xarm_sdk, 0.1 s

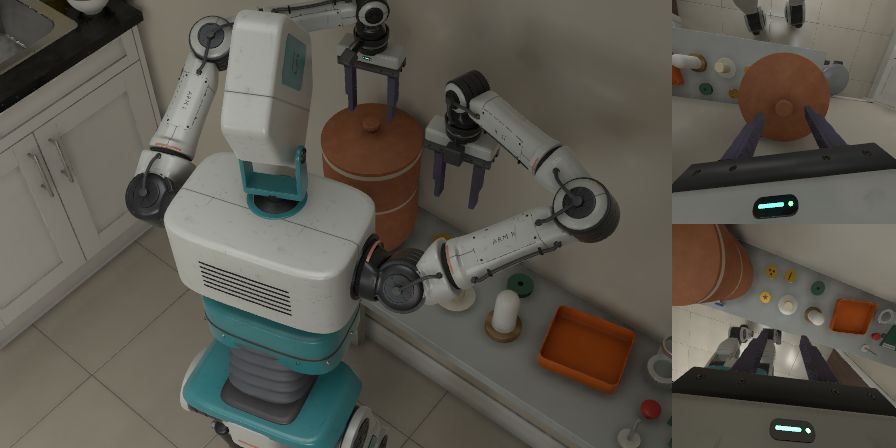R 337 -238 368, -1 0 -100, -10 -100 0, 60. L 490 0 383, 0 0 -100, 0 100 0, 75. Base. Camera -755 -509 1596, 58 28 -76, 40 -92 -3
right.set_servo_cartesian([337.0, -237.6, 368.2, -179.9, 0.3, -5.5])
right.set_gripper_position(398)
left.set_servo_cartesian([490.4, -0.3, 382.5, -179.9, 0.2, -179.8])
left.set_gripper_position(500)
base.move(0.0, 0.0, 0.0)

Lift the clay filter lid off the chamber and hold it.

right.set_servo_cartesian([336.9, -237.2, 368.5, -179.9, 0.3, -5.2])
left.set_servo_cartesian([490.4, -0.3, 372.5, -179.9, 0.2, -179.8])
base.move(-0.1, 0.0, 0.0)
